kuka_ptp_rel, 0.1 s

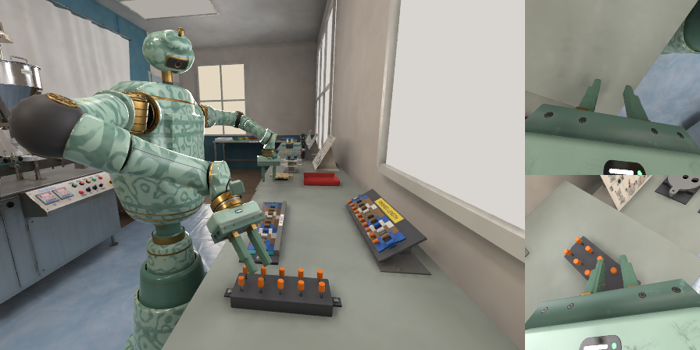R joints 82 77 -108 125 48 -90 -45, 443 -440 94, 55 -45 -70, -64 -77 0, 27. L joints 94 72 -109 120 104 -86 -3, 376 340 78, 0 0 -100, -98 -21 0, 42. Torso joints 363. Base. Camera 513 -866 365, -14 97 -21, 99 13 -2

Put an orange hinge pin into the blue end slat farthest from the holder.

R: PTP_REL {A1 -0.03, A2 0.10, A3 -0.02, A4 -0.11, A5 -0.14, A6 0.31, A7 -0.16}
L: PTP_REL {A1 0.06, A2 -0.12, A3 -0.01, A4 0.08, A5 0.02, A6 -0.12, A7 0.25}
SET_base({forward -9.8, left 11.3, turn_left -0.05})
